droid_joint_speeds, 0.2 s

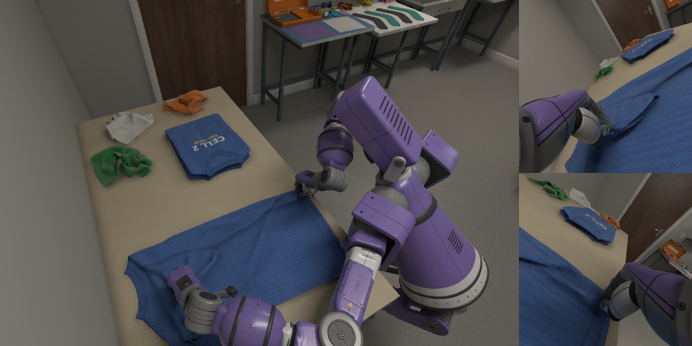R joints 150 -7 -94 119 -98 107 -37, 376 99 838, 5 -2 -100, 93 -35 6, 0, tips 16 47 121, 18 59 126, 3 55 124, -13 51 122. L joints 127 109 -84 84 125 -55 -46, 423 601 853, 25 -5 -97, -95 18 -25, 0, tips 16 -52 119, 21 -56 125, 4 -50 123, -12 -50 121. Torso joints 220. Base. Camera 50 745 1697, 43 -53 -73, -76 -65 2

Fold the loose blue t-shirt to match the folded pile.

[-0.01, 0.00, -0.01, 0.00, -0.01, -0.01, 0.01, 1.00, 0.000, 0.000, 0.000, 0.000, 0.000, 0.000, 0.000, 0.000, 0.000, 0.000, 0.000, 0.000, 0.03, 0.03, -0.10, 0.02, 0.09, 0.10, -0.09, 1.00, 0.000, 0.000, 0.000, 0.000, 0.000, 0.000, 0.000, 0.000, 0.000, 0.000, 0.000, 0.000, 0.000, 0.000, 0.000, 0.00]
